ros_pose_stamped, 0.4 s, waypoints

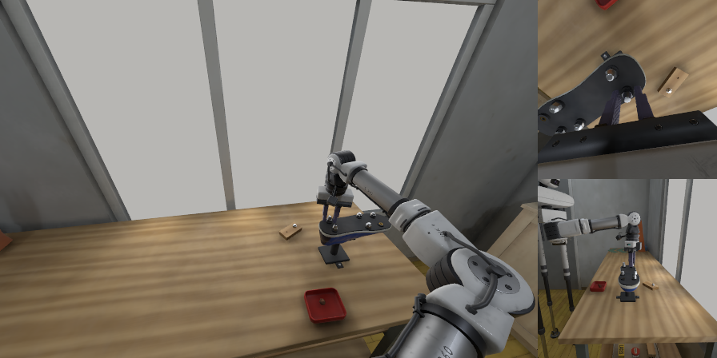R 807 -80 179, 0 -1 -100, -3 100 -1, 25. Base. Camera 258 21 628, 85 20 -49, 23 -97 0
pose: {position: {x: 0.8066, y: -0.0797, z: 0.1792}, orientation: {x: -0.015, y: 1.000, z: -0.004, w: 0.000}}
gripper: {position: 0.0247}
base: {forward: 0.0000, left: 0.0000, turn_left: 0.000}

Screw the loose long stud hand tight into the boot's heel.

pose: {position: {x: 0.8067, y: -0.0799, z: 0.1791}, orientation: {x: 0.024, y: 1.000, z: -0.004, w: 0.000}}
gripper: {position: 0.0000}
base: {forward: -0.0001, left: -0.0001, turn_left: 0.000}
